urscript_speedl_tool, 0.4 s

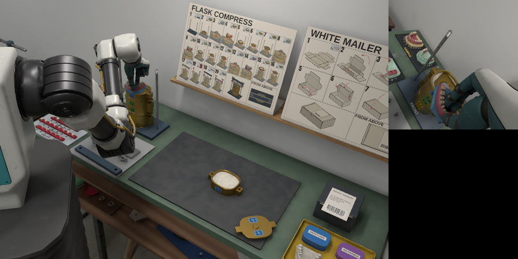R -186 704 1216, 0 100 0, 12 0 99, 9, tips 14 29 125, 24 52 126, 6 53 126, -10 43 56, -22 42 52. Base. Camera 934, 3 59 80, 100 -5 0

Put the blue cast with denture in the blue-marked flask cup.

speedl(in_tool([0.024, 0.117, 0.041, 0.01, 0.00, 0.79]), a=5)
rq_move(255)
set_thumb([0.002, 0.000, 0.000])
set_index([0.000, 0.000, 0.000])
set_middle([0.000, 0.000, 0.000])
set_ring([0.000, 0.000, 0.000])
set_little([-0.001, 0.000, -0.003])
set_base([0.000, 0.000, 0.000])
